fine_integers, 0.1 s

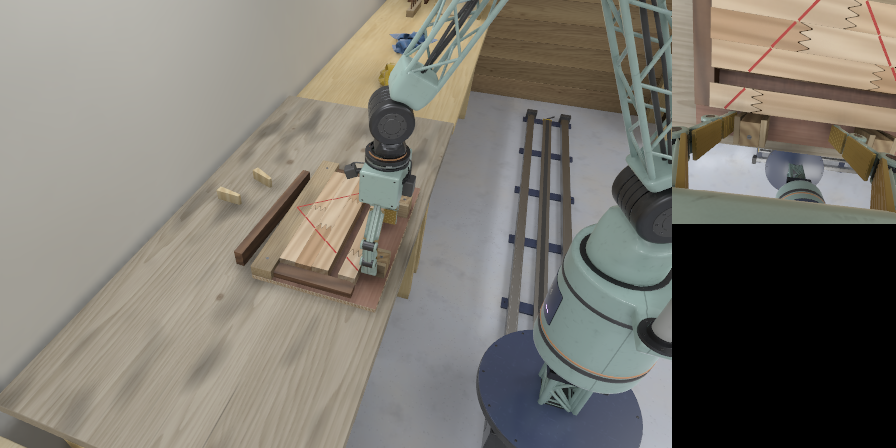R 579 174 33, 0 -1 -100, 0 -100 1, 168. Base. Camera 412 946 786, 25 -71 -66, -94 -34 0
57866,17403,3303,31357,23,-19,16752,0,0,0

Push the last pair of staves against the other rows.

59036,17398,2903,31406,-58,43,16751,11,-10,1
